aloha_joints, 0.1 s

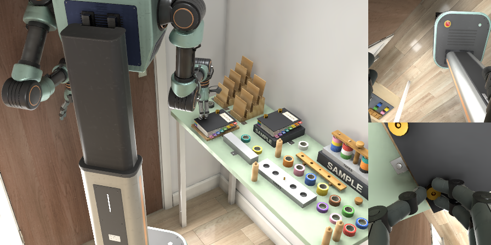R joints -2 -4 89 -5 -90 156, 390 -218 59, -5 -2 -100, -91 -40 5, 6, tips 0 -12 145, 12 11 145, -12 12 146. L joints -53 1 136 0 -83 90, 140 242 138, -1 1 -100, -2 -100 -1, 126, tips 0 75 145, 12 -74 147, -12 -74 147. Torso joints 911. Base. Camera -1226 -571 1206, 78 21 -58, 25 -97 -2
[-0.927, 0.023, 2.367, 0.005, -1.446, 1.567, 1.00, 0.000, 0.075, 0.145, 0.012, -0.074, 0.147, -0.012, -0.074, 0.147, -0.042, -0.073, 1.562, -0.096, -1.568, 2.729, 0.05, 0.000, -0.012, 0.145, 0.012, 0.011, 0.145, -0.012, 0.012, 0.146, 0.911, 0.000, 0.000, 0.000]

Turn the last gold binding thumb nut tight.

[-0.929, 0.026, 2.367, 0.007, -1.444, 1.570, 1.00, 0.000, 0.075, 0.145, 0.012, -0.074, 0.147, -0.012, -0.074, 0.147, -0.043, -0.067, 1.564, -0.082, -1.572, 2.886, 0.00, 0.000, 0.006, 0.137, 0.012, 0.001, 0.141, -0.012, -0.002, 0.140, 0.911, 0.000, 0.000, 0.000]
